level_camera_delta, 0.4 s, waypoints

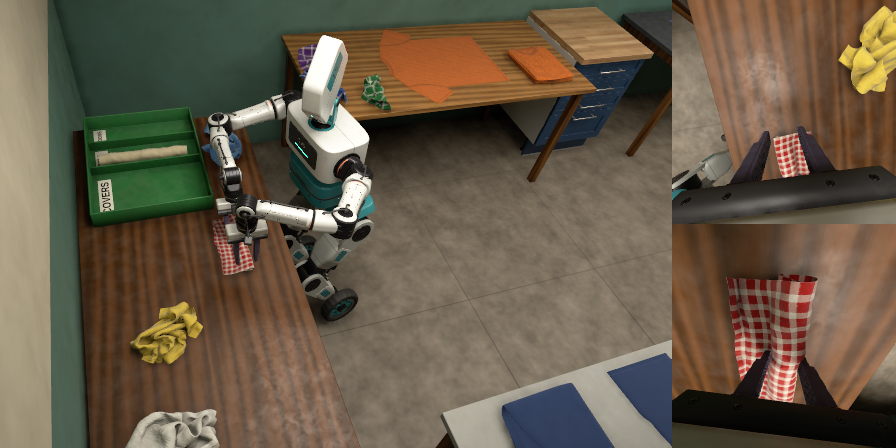R -180 1588 1300, 10 94 -33, 96 0 29, 50. L -124 1453 1102, 0 100 0, -95 0 -31, 50. Base. Camera 1606, 9 74 66, 99 -12 0

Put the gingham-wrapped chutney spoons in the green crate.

R500500500500500500490 B500500500
